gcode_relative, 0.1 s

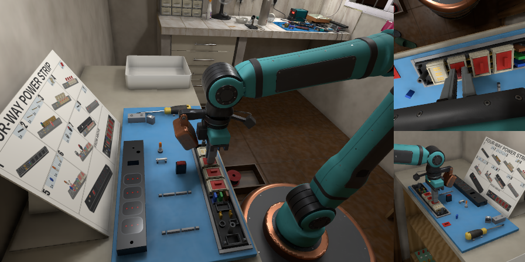R 483 18 56, 0 -1 -100, -11 99 -1, 11. Camera 601 490 514, -12 -78 -61, -99 9 9

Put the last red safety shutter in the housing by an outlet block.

G91 G1 X-0.5 Y-8.2 Z6.3
